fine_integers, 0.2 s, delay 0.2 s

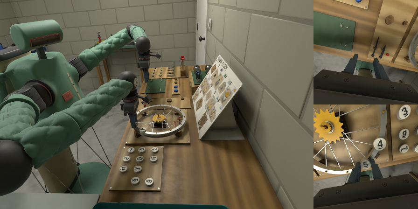R 559 -213 58, 0 0 -100, 1 -100 0, 29. L 572 166 129, 0 0 -100, 2 -100 0, 45. Base. Camera 780 -947 559, -13 87 -48, 99 10 -8
55902,-21262,5789,31386,157,20,2880,57216,16572,12906,-31381,-304,-2,4529,0,0,0

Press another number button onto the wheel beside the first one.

55872,-21250,4785,31385,157,16,0,57189,16601,12930,-31372,-303,-1,4529,3,-1,2
